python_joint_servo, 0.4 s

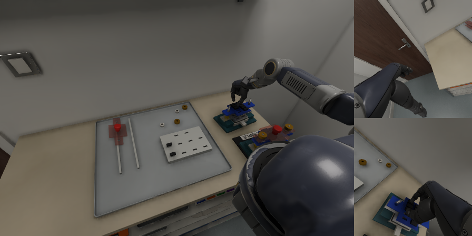R joints 95 91 -94 73 102 -51 -16, 435 -608 143, 0 1 -100, 98 -18 0, 9, tips 15 29 124, 15 62 125, 7 45 64, -10 43 57, -22 41 51. L joints 94 89 -44 98 93 -99 4, 368 450 347, 0 0 -100, -100 0 0, 96, tips 15 12 123, 21 -106 124, 4 -106 125, -13 -107 122, -28 -104 102. Torso joints 602. Base. Head -34 44. Camera 100 -48 607, 59 -41 -70, -57 -83 0
right.servo_j([1.655, 1.592, -1.639, 1.266, 1.780, -0.888, -0.272])
right.gripper.move(0.009)
right.move_thumb(0.015, 0.029, 0.124)
right.move_index(0.015, 0.062, 0.125)
right.move_middle(0.007, 0.045, 0.064)
right.move_ring(-0.010, 0.043, 0.057)
right.move_little(-0.022, 0.041, 0.051)
left.servo_j([1.640, 1.546, -0.766, 1.710, 1.616, -1.728, 0.075])
left.gripper.move(0.096)
left.move_thumb(0.015, 0.012, 0.123)
left.move_index(0.021, -0.106, 0.124)
left.move_middle(0.004, -0.106, 0.125)
left.move_ring(-0.013, -0.107, 0.122)
left.move_little(-0.028, -0.104, 0.102)
torso.move(0.602)
base.move(0.000, 0.000, 0.000)
head.move(-0.601, 0.768)

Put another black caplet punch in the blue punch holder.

right.servo_j([1.670, 1.713, -1.705, 1.601, 1.622, -0.797, 0.156])
right.gripper.move(0.011)
right.move_thumb(0.015, 0.028, 0.124)
right.move_index(0.015, 0.065, 0.125)
right.move_middle(0.006, 0.043, 0.070)
right.move_ring(-0.010, 0.041, 0.064)
right.move_little(-0.021, 0.039, 0.058)
left.servo_j([1.639, 1.547, -0.766, 1.709, 1.616, -1.728, 0.075])
